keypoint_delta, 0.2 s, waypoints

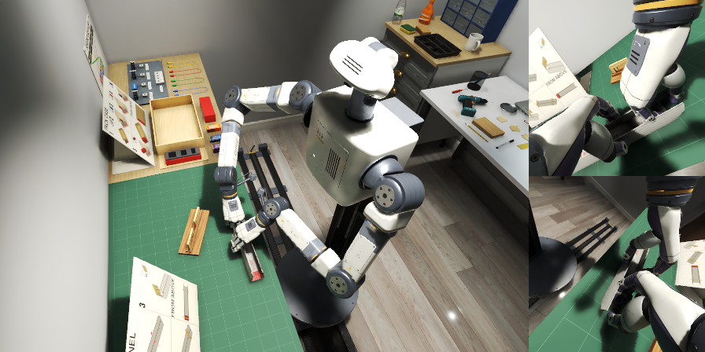R -82 1147 770, -6 99 15, 35 16 -92, 23, tips 15 28 124, 24 66 126, 6 66 125, -10 41 66, -21 39 59. L -44 1129 675, -3 100 4, 94 2 35, 38, tips 16 -22 124, 20 -75 125, 4 -76 126, -12 -101 123, -28 -106 101. Base. Camera 1169, 2 75 66, 100 -3 0

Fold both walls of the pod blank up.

R500505501498498506501501498t500501500i501505501m500499500r500500500l500500500 L499499499488500496514500506t499494499i500506499m500503500r500498499l500500500 B500500500
